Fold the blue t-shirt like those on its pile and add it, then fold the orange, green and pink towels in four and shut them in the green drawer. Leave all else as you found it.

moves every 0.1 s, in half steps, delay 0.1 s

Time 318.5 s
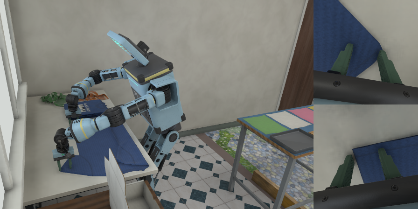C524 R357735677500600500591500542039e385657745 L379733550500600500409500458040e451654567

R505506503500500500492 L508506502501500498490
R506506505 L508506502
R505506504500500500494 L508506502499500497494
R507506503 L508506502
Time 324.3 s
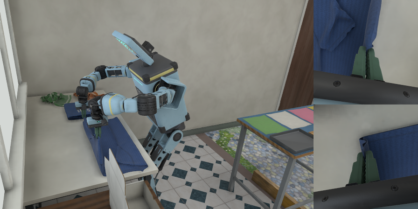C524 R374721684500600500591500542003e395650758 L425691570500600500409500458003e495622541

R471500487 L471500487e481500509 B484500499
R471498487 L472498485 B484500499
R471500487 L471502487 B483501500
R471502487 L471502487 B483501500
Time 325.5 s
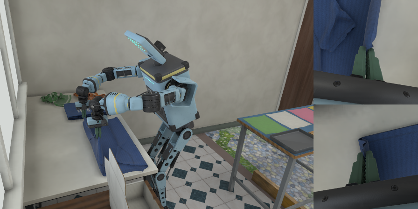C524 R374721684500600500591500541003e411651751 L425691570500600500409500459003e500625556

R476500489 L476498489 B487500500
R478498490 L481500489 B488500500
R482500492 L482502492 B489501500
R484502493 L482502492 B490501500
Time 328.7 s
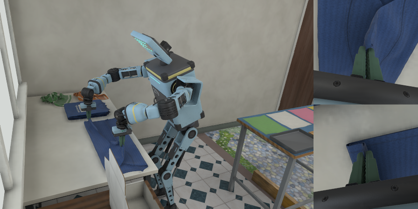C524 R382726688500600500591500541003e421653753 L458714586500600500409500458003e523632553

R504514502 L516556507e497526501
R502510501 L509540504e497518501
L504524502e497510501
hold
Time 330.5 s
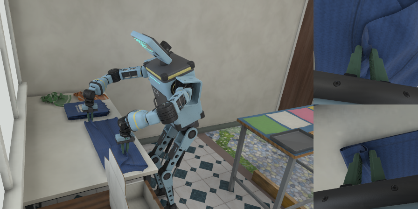C524 R385729690500600500591500541015e421655755 L462727587500600500409500458015e522638553

R501500498500498500517 L500500500500500500517
hold
R500500500500500500500
hold
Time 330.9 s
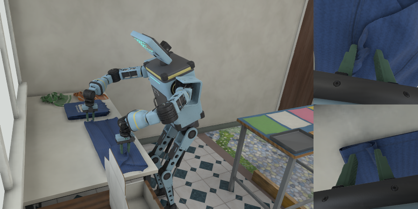C524 R385729690500600500591500542032e421655755 L462727587500600500409500458032e522638553

R500500500500500500516 L500500500500500500516
hold
hold
hold
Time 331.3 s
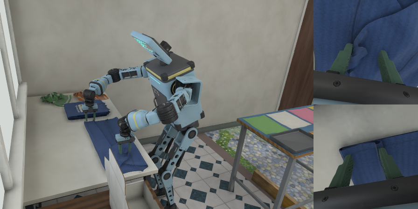C524 R385729690500600500591500542048e421655755 L462727587500600500409500458048e522638553

R500502500500500500516 L500500500500500500515
R500504500 L500502500
R500508500500500500508 L500506500500500500507
R500512500 L500510500
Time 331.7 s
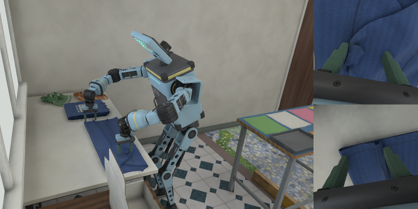C524 R385729690500600500591500542070e421655755 L462728587500600500409500458069e522638553

R500514500 L500510500
R498510499 L500506500
hold
hold
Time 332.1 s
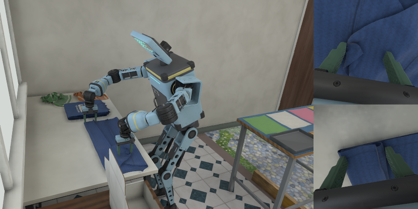C524 R385732689500600500591500542070e422656755 L462729587500600500409500458069e522639553

hold
R511500505 L509502504
R520500509 L519502511
R530502516 L532500517
R538502517 L542500519
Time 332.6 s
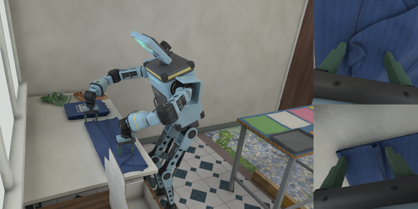C524 R387732690500600500591500542070e422656757 L464729588500600500409500458069e523639553

R542502519e505492533 L546500521
R542500519 L546500521
R542498519 L543500522
R544502520 L543502522e519498493
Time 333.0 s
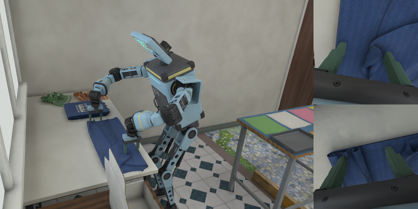C524 R395732694499600500591501542070e423655764 L473729592500600500409500459069e528639551

R544502520 L544500520e518496495
R544500520 L544498520
R542494519 L541496521
R540492518 L536494516
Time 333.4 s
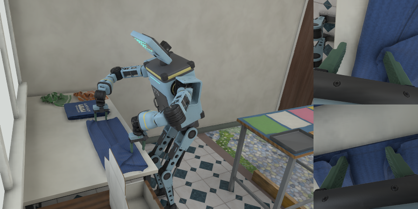C524 R405732699500600500591500542070e425655771 L482729597500600500409500458069e532639549

R529476513 L526478512
R518460508 L515466507
R509452504 L505458502
R507452503 L504458502
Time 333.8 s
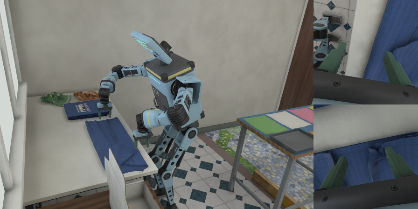C524 R411727702500600500591500542070e426653776 L488725600500600500409500458069e537638548

R505452502 L502458501
R504452502 L502460501
R502462501e497478503 L500466500e507480499
R501472498 L500476500e502484501
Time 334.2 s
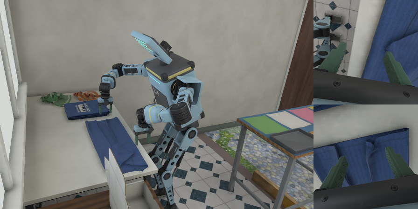C524 R412717702500600500591500542070e427649778 L489716600500600500409500459069e540634548

R500486500 L500488500
hold
R500500500
hold
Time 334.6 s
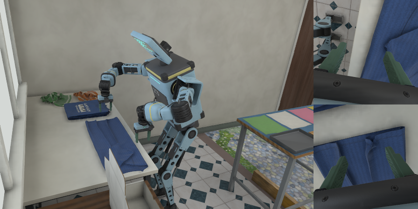C524 R412713702500600500591500542070e426646778 L489713600500600500409500458069e540632548

R500502500
R500514500
R500530500
R501546503
R501558503
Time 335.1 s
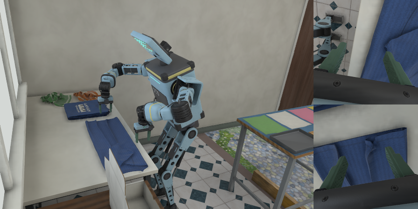C524 R412717702500600500591500542070e426648778 L489713600500600500409500458069e540632548

R501564503
R497560501500500500485
R486544496
R474524488500500500468
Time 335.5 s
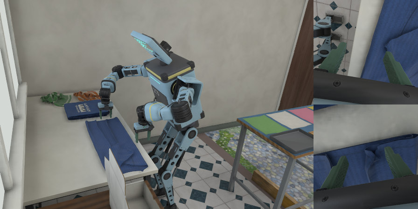C524 R412730703500600500591500542061e427654776 L489713600500600500409500458069e540632548

R460508482
R451500478500500500497
R458484481e488488473
R471466487499500502505
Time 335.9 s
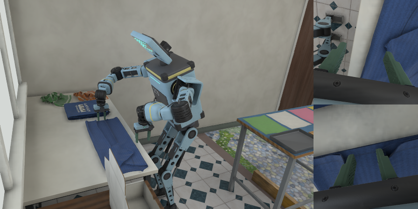C524 R403731699501600500591499542038e425655771 L489713600500600500409500458069e540632548

R482448492
R491442496500500500505
R493436497
R496438498
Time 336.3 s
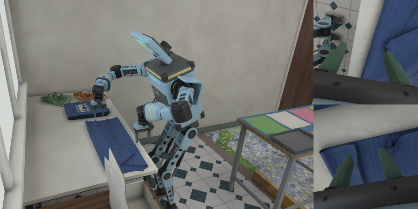C524 R400720697500600500591500542048e424651769 L489713600500600500409500458069e540632548

R498450499
R500464500
R500482500
R500494500500500500503
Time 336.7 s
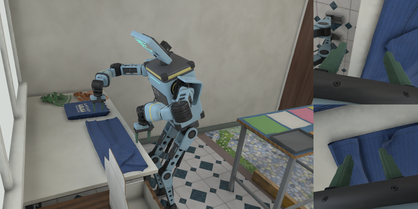C524 R399711697500600500591500542048e423647770 L489713600500600500409500458069e540632548

hold
hold
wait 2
B500499501
B500496503
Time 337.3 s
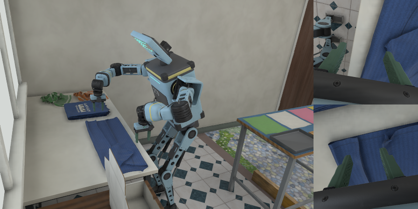C524 R399710697500600500591500542051e423646770 L489713600500600500409500458069e540632548

B501492506
B501487509
R497500501 B501482513
B502478516
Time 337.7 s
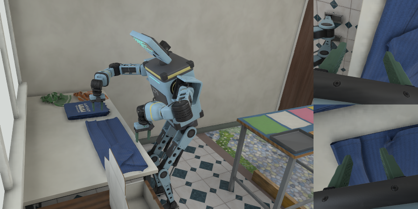C524 R397710697500600500590500543051e421646771 L489713602500600500410500457069e541632551

B502475519
B502472521
B502470523
B503467525
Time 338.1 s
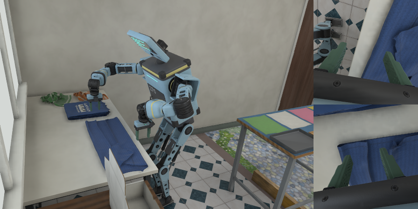C524 R392710699500600500587500549051e411646774 L489713609500600500413500451069e544632560

B503465527
B504463528
B504462528
B503462528
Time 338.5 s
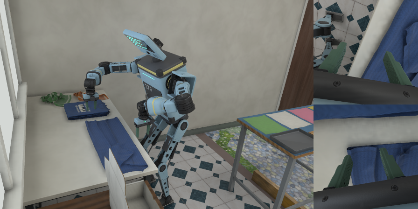C524 R384710700500600500583500556051e398646776 L488713619500600500417500444069e547632574

B503462528
B503463528
B503464528
B503466526
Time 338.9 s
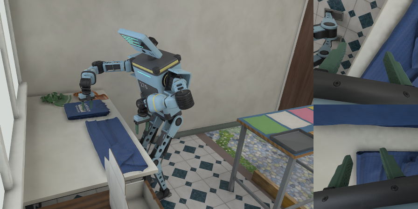C524 R376710702500600500578500562051e383646778 L486713629500600500422500438069e548632589

B503468524
B503470522
B502473520
B502477517
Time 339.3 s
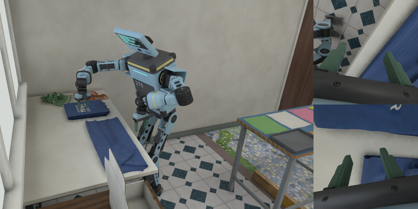C524 R368710702500600500573500568051e370646779 L484713638500600500427500432069e549632603

B502481514
B501485511
R501500499 B500490508
B500494505
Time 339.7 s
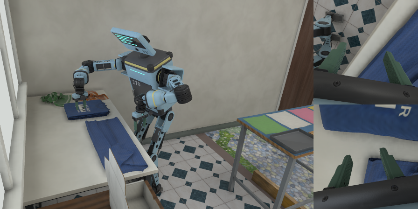C524 R364710702500600500571500571051e362646779 L482713642500600500429500429069e548632611

hold
hold
R504502496500494500500 L489502511500494500500
R508504494500486500500 L476504527500486500500
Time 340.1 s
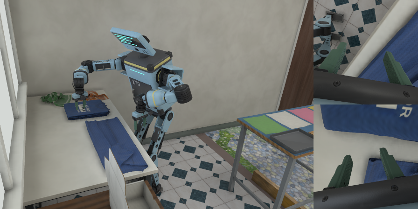C524 R364710702500600500570500571051e360646779 L482713643500600500430500429069e549632612

R511508492500476500500 L459506544500476500500
R516510490500470500500 L449506554500470500497
R517512489500468500500 L445508558500468500500
R518512487500468500500 L446508559501468501497e405508504
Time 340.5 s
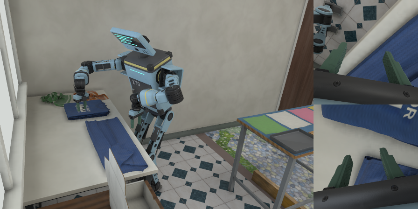C524 R367712700500600500556500583051e361647777 L473714653500600500444500417066e535634610

R518510487500468500500 L445508561501468501500
R518510487500468500500 L446508559503468500500
R517512489500468500500 L446508559501468499500
R518512487500468500500 L445508558500468500497
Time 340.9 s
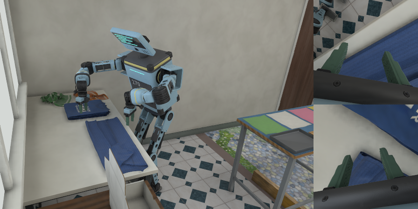C524 R371714697500600500534500594051e361648774 L461716665500600500466500406064e515636612

R518510487500470500500 L443508559500468500500e417516530
R517508489500470500500 L445508558501466501500e422516532
R517508489500468500500 L445506558501466501500e426518537
R518512487500468500503 L446508559500468500497
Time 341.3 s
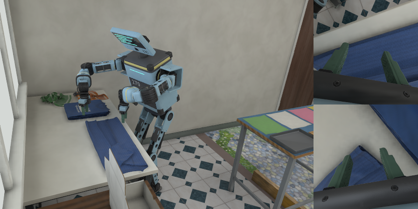C524 R375717694500600500511500599051e362649770 L449718678500600500490500401061e497640619

R518510487499468501500 L443506559500468500500
R518512490500468500500e503498483 L445510558500468500500
R517510489500468500500 L445508558501468501500
R517508486500468500500 L446508559500468500497
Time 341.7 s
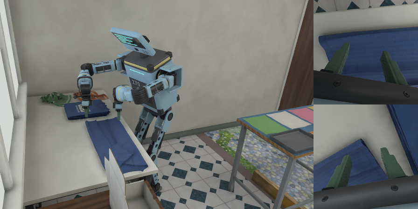C524 R379719692500600500487500599054e362650767 L437720691500600500514500401058e482645628

R518512487500468500500 L445508558500468500500e445516555
R517510489500470500500 L446508557500470500500e450512555
R514508492500476500500 L456506547501476501500e463512545
R511504492500482500500 L469504534501482501500
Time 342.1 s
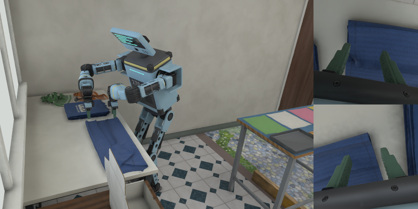C524 R382721689500600500465500594054e363651764 L426721703501600500536500407055e470649640

R507504496500490500500 L484502516500490500500
L496500504
hold
hold
R497506500499500499500 L500506500499500501500
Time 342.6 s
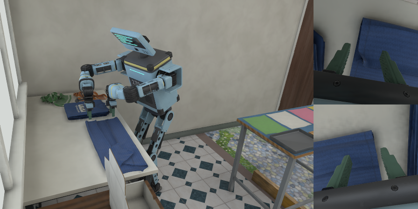C524 R384722689500600500459500591054e364651762 L423722707501600500542500409055e466651645

R496514501496500499500 L501512501497500500500
R496522501494502497500 L503520503494500497500
R496528501492502497500 L503526503492500497500
R496532499492500497500 L503528503492500497500
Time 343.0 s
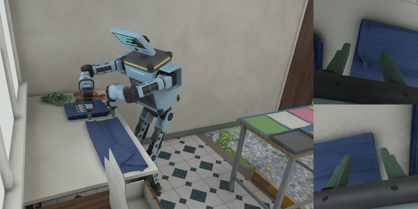C524 R383724689501600498459502591054e364653764 L423724707501600498542498409055e466652646

R497532500492500497500 L503528500492500497500
R499532499494500497500 L503530500
R500530500 L500530500
R500524500 L500524500
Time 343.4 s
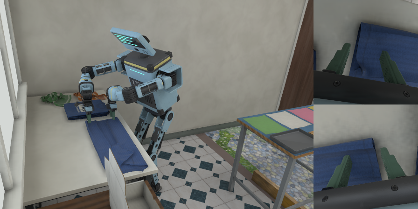C524 R382731689504600492460509591054e364657766 L424730707503600492542492409055e464655649

R500518500 L500516500
R500510500 L500508500
hold
hold
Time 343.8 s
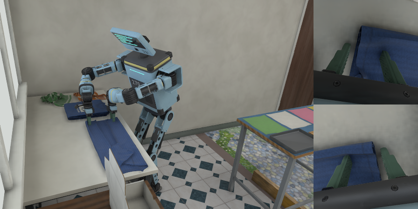C524 R382735689504600492460509591054e365659766 L424734707503600492542492409055e464657650

hold
L500502500
R500504500 L500504500
L500506500
R500506500
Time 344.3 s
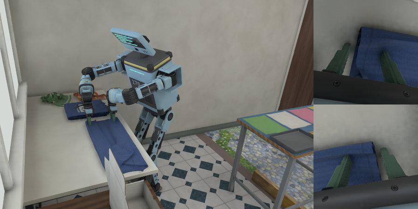C524 R382735689504600492460509591054e365659766 L424734707503600492542492409055e464657650

L500506500
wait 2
R501506499500500500495 L501506499499500499494
R501508496500500500489 L501508496499500499488
R504506490 L503508492
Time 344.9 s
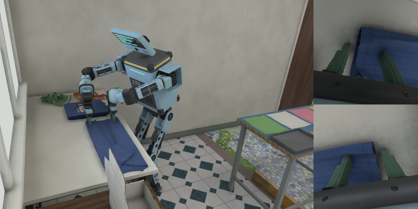C524 R382735689503600493460508591050e365659766 L424735707503600492542492409051e464657650

R504506490497500500490 L504508487500500500490
R506506489497500500490 L504508487500500500490
R503506492499500499495 L503508492500500500496e501496496
R503506492 L503508492
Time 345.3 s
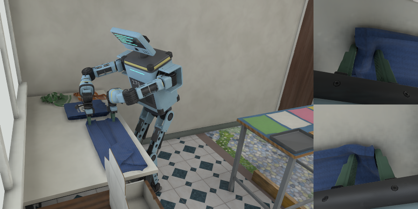C524 R383735687503600492460509591034e365659765 L424735706503600492541492409033e465657649

R503506494500500500493 L503508492500500500493
R503506494 L504508490
R503506494503500500495 L504508493501500499494
R503506494 L503508492
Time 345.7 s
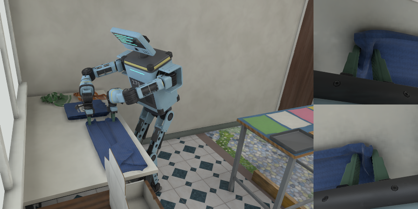C524 R384735686503600491460509591023e365659764 L425734705503600492541491409023e465656648

R503506494500500500492 L503508492500500500493
R503506494500500500500 L504508490
R503508494501500499496 L504510493500500500495
R503508492 L503508492
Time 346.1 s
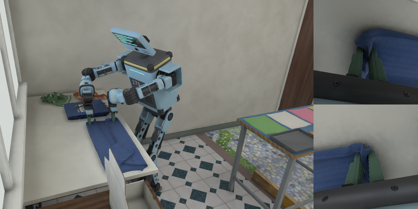C524 R384735685503600491460509591012e366659762 L425734703503600492541491409012e466656647

R501508493 L504508490
R503508494 L504508490
R503508494 L504508490
hold
